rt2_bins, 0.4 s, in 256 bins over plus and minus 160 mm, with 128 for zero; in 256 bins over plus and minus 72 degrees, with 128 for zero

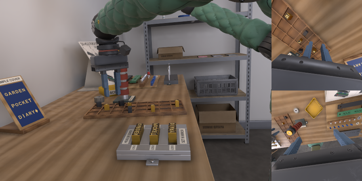R 766 -232 329, 0 0 -100, 0 -100 0, 110. L 768 135 85, 0 0 -100, 83 56 0, 29. Camera 610 861 234, 11 -97 -20, -99 -10 -7

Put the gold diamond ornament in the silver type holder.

0 128 127 128 128 128 128 0 152 96 116 128 128 88 188
